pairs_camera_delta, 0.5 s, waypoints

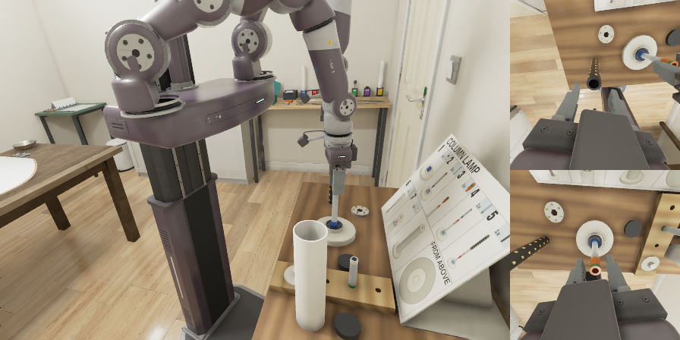R 224 43 751, 10 90 43, -7 44 -90, 40. L 247 -95 872, 8 90 43, -56 40 -73, 54. Base. Camera 547, -9 -90 -43

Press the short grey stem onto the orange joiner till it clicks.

R: position x=-6 y=-7 z=-48 | L: position x=+0 y=+0 z=+0 rotation rx=+0.1 ry=+0.0 rz=-0.1 | base forward=+0 left=+0 turn_left=+0.0
